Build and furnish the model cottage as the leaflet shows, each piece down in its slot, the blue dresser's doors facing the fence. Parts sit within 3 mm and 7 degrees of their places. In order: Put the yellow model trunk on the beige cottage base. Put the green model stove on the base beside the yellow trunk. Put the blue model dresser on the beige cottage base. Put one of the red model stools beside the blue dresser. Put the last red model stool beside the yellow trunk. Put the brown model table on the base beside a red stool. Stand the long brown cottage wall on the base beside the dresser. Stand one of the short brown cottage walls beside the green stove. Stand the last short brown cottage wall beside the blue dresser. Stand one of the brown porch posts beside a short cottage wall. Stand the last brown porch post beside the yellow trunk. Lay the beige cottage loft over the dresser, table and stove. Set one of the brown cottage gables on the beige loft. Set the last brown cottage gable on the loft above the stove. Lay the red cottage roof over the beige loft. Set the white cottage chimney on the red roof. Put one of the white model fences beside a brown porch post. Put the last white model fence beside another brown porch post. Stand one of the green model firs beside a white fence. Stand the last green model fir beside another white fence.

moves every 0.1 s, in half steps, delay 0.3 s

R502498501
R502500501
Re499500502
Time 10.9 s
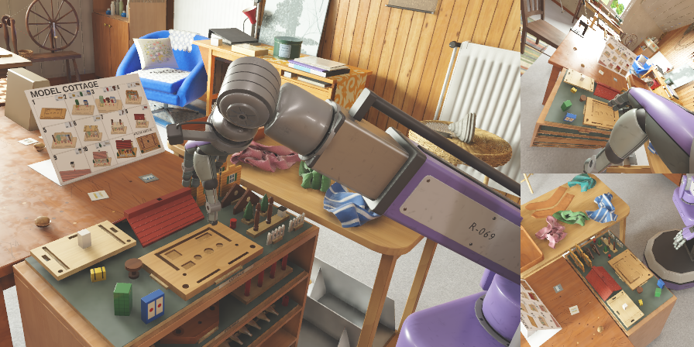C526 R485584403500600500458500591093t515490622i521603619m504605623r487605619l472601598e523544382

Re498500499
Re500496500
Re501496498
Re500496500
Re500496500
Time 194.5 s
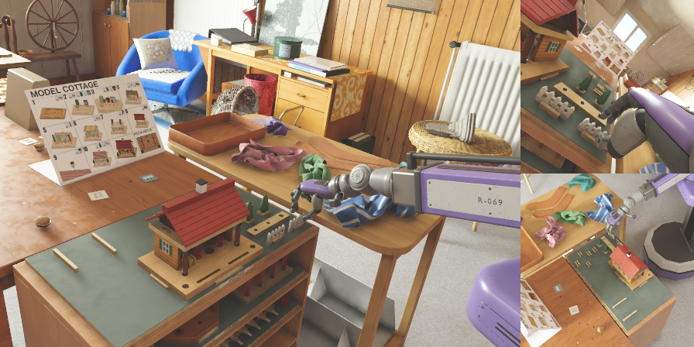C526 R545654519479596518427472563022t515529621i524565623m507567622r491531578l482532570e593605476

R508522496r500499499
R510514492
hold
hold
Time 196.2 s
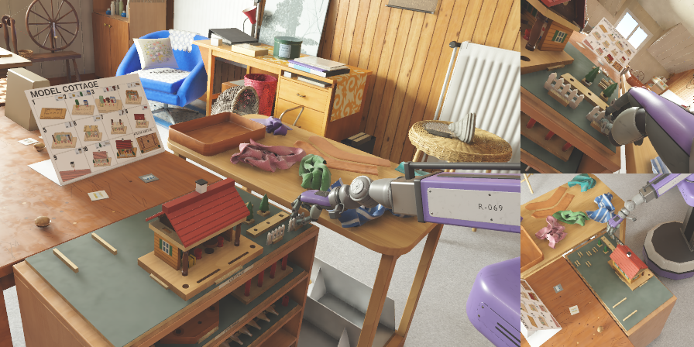C526 R546662518479596518427472563002t518552617i524570623m507569623r491531578l482532570e594611476

hold
R501480498
R501460496
R491440484
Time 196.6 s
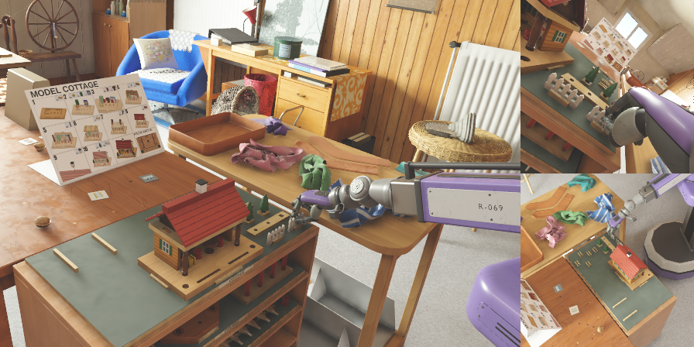C526 R546662518479596518427472563001t518554614i524571624m507569623r491531578l482532570e594611476

R481432468499500502500
R462442439
R446462416498500503500
R437484405497500505500
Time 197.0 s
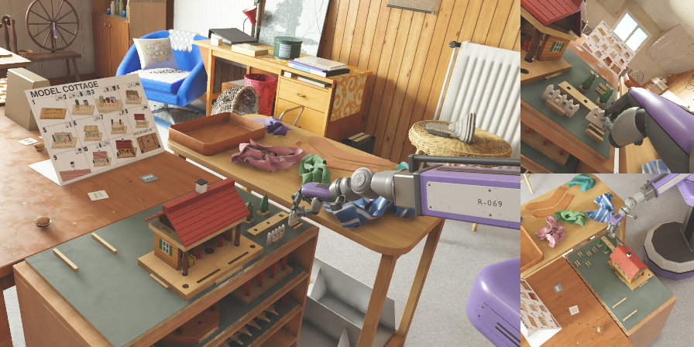C526 R545653516479596518427472563000t518555613i525571624m507570623r491531578l482532570e593606474

R434494401495500507500
R434500401495500507500
R434502399495500507500
R434502401495500507500
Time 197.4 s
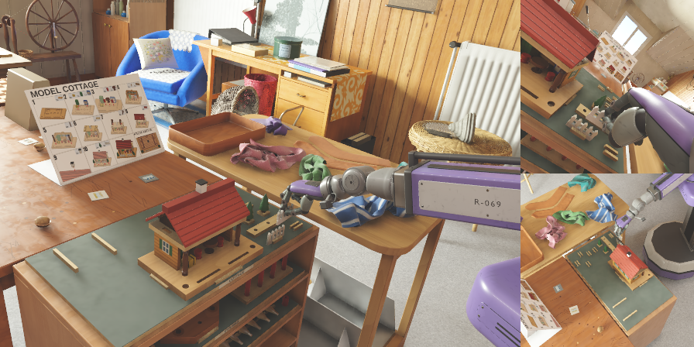C526 R534647500477596517428472563000t518555613i525571624m507570623r491531578l482532570e587599462

R438502404495500507500
R442510411
R451520427496500502500
R461532458496500502500
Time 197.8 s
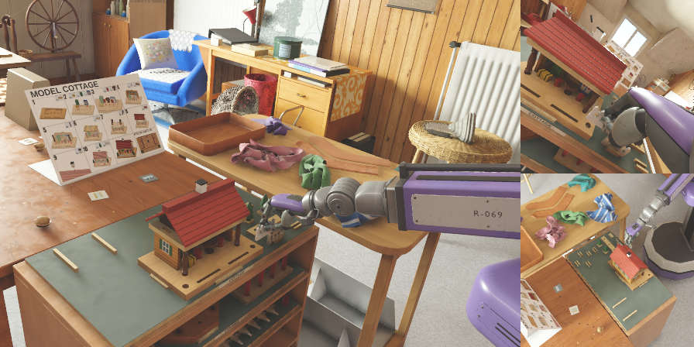C526 R520647480474595515429471564000t518555613i525571624m507570623r491531578l482532570e577600447

R471538490
R476532510
R478520519
R485506514
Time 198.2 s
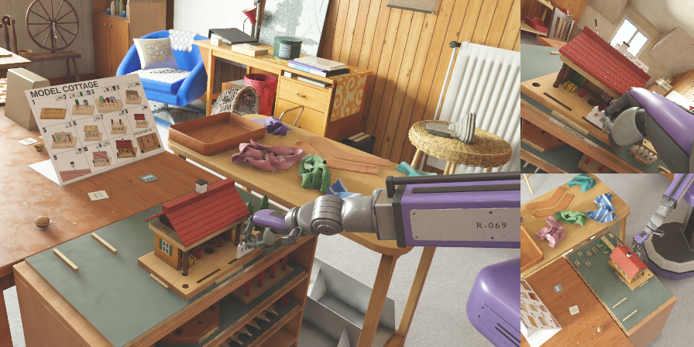C526 R511652468472595513430471565000t518555613i525571624m507570623r491531578l482532570e569603436

hold
hold
hold
hold
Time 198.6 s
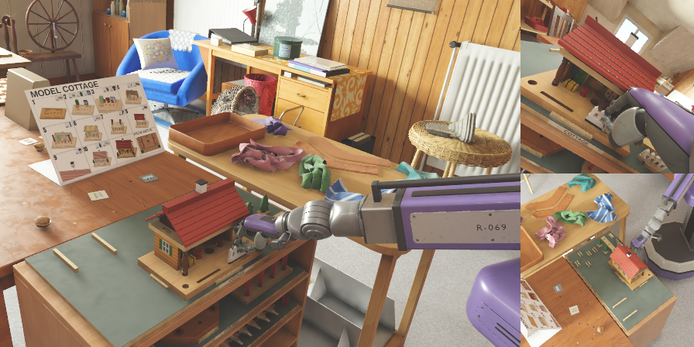C526 R507656470472595513430471565000t518555613i525571624m507570623r491531578l482532570e564608439

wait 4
R502500501503502499500
R502502501505502496500
R503504499
R503506499
R503508499
